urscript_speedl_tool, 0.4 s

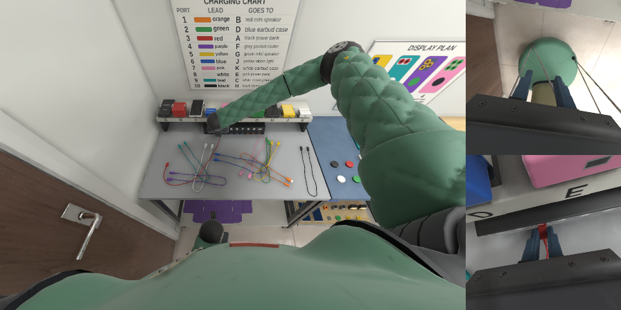R -78 713 669, 0 87 49, 100 0 0, 15. L -71 841 108, 2 100 -2, 99 -2 -11, 40. Base. Head -9 54. Camera 1550, 0 82 58, 100 0 0

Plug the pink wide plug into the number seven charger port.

speedl(in_tool([-0.006, 0.000, -0.024, 0.00, 0.00, 0.00]), a=5) # right
rq_move(197) # right
speedl(in_tool([0.000, 0.000, 0.000, 0.00, 0.00, 0.00]), a=5) # left
rq_move(162) # left
set_base([0.000, 0.000, 0.000])
set_head([0.00, 0.00])
